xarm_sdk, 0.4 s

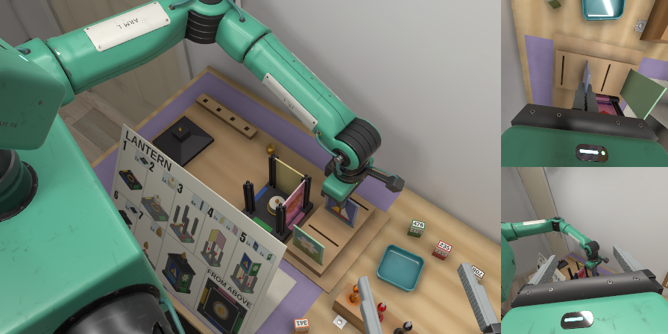R 394 -330 472, 47 88 -7, 88 -47 1, 110. L 558 -68 107, 0 -1 -100, -97 -24 0, 2. Camera 145 -396 1035, 28 47 -84, 82 -57 -5
right.set_servo_cartesian([393.7, -329.8, 472.0, 171.3, -85.9, 70.6])
right.set_gripper_position(850)
left.set_servo_cartesian([557.9, -67.9, 107.1, 179.7, -0.4, -75.9])
left.set_gripper_position(16)

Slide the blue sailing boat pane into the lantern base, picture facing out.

right.set_servo_cartesian([393.7, -329.9, 472.0, 170.2, -85.9, 71.7])
left.set_servo_cartesian([557.5, -66.1, 134.4, 179.7, -0.3, -77.4])
left.set_gripper_position(1)
